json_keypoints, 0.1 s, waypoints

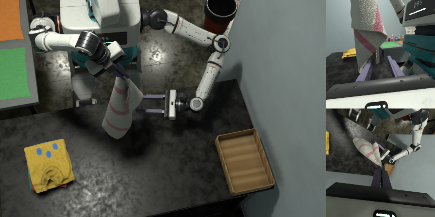R 425 66 543, -3 44 -90, -35 84 42, 3. L 362 134 166, -19 -97 -14, -98 17 14, 51. Base. Camera 1182 7 1882, -41 12 -90, 13 99 7
{"right": {"points": [428.6, 14.0, 650.7, 429.2, 56.9, 538.1, 421.1, 76.1, 547.7]}, "left": {"points": [384.9, 250.5, 183.0, 327.3, 140.0, 170.9, 397.1, 127.8, 161.2]}, "base": [0.0, 0.0, 0.000]}

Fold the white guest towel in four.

{"right": {"points": [428.2, 13.5, 651.0, 428.9, 57.7, 539.0, 422.0, 74.6, 547.4]}, "left": {"points": [382.2, 226.3, 182.3, 323.1, 117.0, 166.8, 393.0, 103.8, 158.9]}, "base": [-0.2, 0.0, 0.000]}
